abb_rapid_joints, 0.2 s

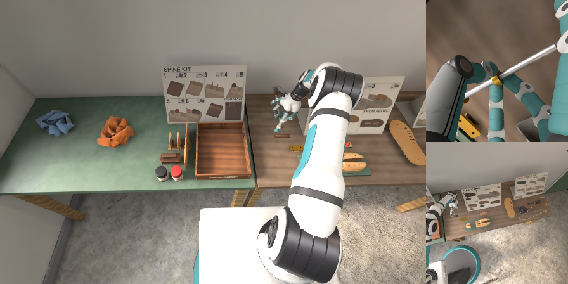R joints 21 66 64 16 55 62, 694 -182 80, 2 24 -97, -6 -97 -24, 13, tips 0 -13 145, 89 -29 145, 9 12 146, -10 12 146, -95 -31 143. Torso joints 745. Base. Camera 14 183 917, 54 -1 -84, -3 -100 0
MoveAbsJ [21.1,66.2,64.2,16.3,54.7,62.3], vmax, fine, tool0;
g_MoveTo 12.6;
Set_thumb [0.0,-12.6,145.2];
Set_index [89.5,-28.8,145.0];
Set_middle [9.5,11.8,145.6];
Set_ring [-9.6,11.7,145.7];
Set_little [-94.8,-30.9,143.3];
Set_torso [744.6];
Set_base [0.0,0.0,0.0];

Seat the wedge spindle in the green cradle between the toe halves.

MoveAbsJ [22.1,58.8,76.3,18.7,49.3,67.2], vmax, fine, tool0;
g_MoveTo 0.0;
Set_thumb [0.0,3.6,135.0];
Set_index [89.1,-28.5,145.2];
Set_middle [-1.5,0.8,136.6];
Set_ring [0.9,-0.8,136.5];
Set_little [-99.4,-32.4,139.7];
